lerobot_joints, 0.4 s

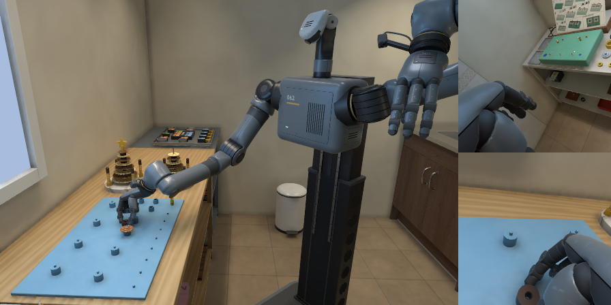R joints 29 13 -14 63 -16 -73 104, 692 -312 25, 32 13 -94, 24 -97 -5, 14, tips 17 23 123, 25 62 124, 6 45 66, -13 42 59. L joints 80 139 -62 114 -71 72 -160, 393 441 476, 0 0 -100, -94 -34 0, 96, tips 17 13 122, 29 -106 123, 6 -107 125, -18 -107 121. Torso joints 740. Base. Camera 1006 690 596, -59 -75 -30, -79 61 1
{"right_j1.pos": 29.0, "right_j2.pos": 12.9, "right_j3.pos": -13.5, "right_j4.pos": 63.2, "right_j5.pos": -16.4, "right_j6.pos": -72.8, "right_j7.pos": 103.6, "right_grip.pos": 15, "right_thumb_x.pos": 16.9, "right_thumb_y.pos": 22.5, "right_thumb_z.pos": 122.9, "right_index_x.pos": 24.9, "right_index_y.pos": 62.3, "right_index_z.pos": 124.4, "right_middle_x.pos": 5.6, "right_middle_y.pos": 44.6, "right_middle_z.pos": 66.1, "right_ring_x.pos": -13.5, "right_ring_y.pos": 42.2, "right_ring_z.pos": 58.7, "left_j1.pos": 80.1, "left_j2.pos": 139.4, "left_j3.pos": -61.8, "left_j4.pos": 113.8, "left_j5.pos": -71.3, "left_j6.pos": 71.6, "left_j7.pos": -160.0, "left_grip.pos": 100, "left_thumb_x.pos": 16.9, "left_thumb_y.pos": 12.6, "left_thumb_z.pos": 122.0, "left_index_x.pos": 29.1, "left_index_y.pos": -106.0, "left_index_z.pos": 123.5, "left_middle_x.pos": 5.6, "left_middle_y.pos": -106.9, "left_middle_z.pos": 124.6, "left_ring_x.pos": -18.0, "left_ring_y.pos": -107.0, "left_ring_z.pos": 121.0, "t1.pos": 739.7, "forward.pos": 0.0, "left.pos": 0.0, "turn_left.pos": 0.0}

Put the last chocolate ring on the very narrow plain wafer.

{"right_j1.pos": 27.7, "right_j2.pos": 13.4, "right_j3.pos": -12.3, "right_j4.pos": 68.5, "right_j5.pos": -16.2, "right_j6.pos": -76.1, "right_j7.pos": 101.3, "right_grip.pos": 0, "right_thumb_x.pos": 17.2, "right_thumb_y.pos": 25.7, "right_thumb_z.pos": 123.1, "right_index_x.pos": 24.9, "right_index_y.pos": 58.2, "right_index_z.pos": 122.9, "right_middle_x.pos": 5.6, "right_middle_y.pos": 44.6, "right_middle_z.pos": 67.1, "right_ring_x.pos": -13.4, "right_ring_y.pos": 42.1, "right_ring_z.pos": 59.9, "left_j1.pos": 80.1, "left_j2.pos": 139.4, "left_j3.pos": -61.7, "left_j4.pos": 113.9, "left_j5.pos": -71.3, "left_j6.pos": 71.7, "left_j7.pos": -160.0, "left_grip.pos": 100, "left_thumb_x.pos": 16.8, "left_thumb_y.pos": 12.6, "left_thumb_z.pos": 122.0, "left_index_x.pos": 29.1, "left_index_y.pos": -106.0, "left_index_z.pos": 123.5, "left_middle_x.pos": 5.6, "left_middle_y.pos": -106.9, "left_middle_z.pos": 124.6, "left_ring_x.pos": -18.0, "left_ring_y.pos": -107.0, "left_ring_z.pos": 121.0, "t1.pos": 739.7, "forward.pos": 0.0, "left.pos": 0.0, "turn_left.pos": 0.0}
